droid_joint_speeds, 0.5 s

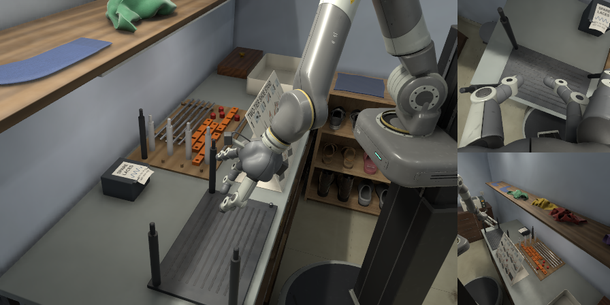R joints 12 25 41 130 100 -38 31, 561 151 231, 51 -8 -85, -13 -99 2, 39, tips 0 -32 176, 30 125 157, 0 30 178, -30 125 157. Torso joints 852. Base. Camera 676 863 820, -13 -83 -54, -99 12 5

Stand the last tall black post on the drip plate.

[0.10, 0.14, -0.19, -0.38, 0.64, -0.33, -0.19, 0.75, 0.000, 0.000, 0.000, 0.000, 0.000, 0.000, 0.000, 0.000, 0.000, 0.000, 0.000, 0.000, 0.000, 0.000, 0.000, 0.000]
